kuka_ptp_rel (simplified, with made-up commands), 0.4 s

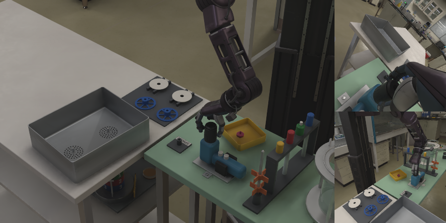R joints 75 22 -132 73 76 -76 167, 457 -229 122, 0 0 -100, -21 -98 0, 43, tips 12 11 104, 20 67 105, 5 67 105, -8 36 49, -18 34 44. Torso joints 885. Base. Camera 1679 63 1164, -75 -26 -61, -32 95 -1

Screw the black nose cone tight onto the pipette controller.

PTP_REL {A1 -1.06, A2 10.80, A3 0.21, A4 18.11, A5 -37.27, A6 5.27, A7 -19.37}
GRIP(44.0)
SET_ring({ring_x 0.1, ring_y -0.4, ring_z 2.9})
SET_little({little_x -0.1, little_y 0.3, little_z 0.9})
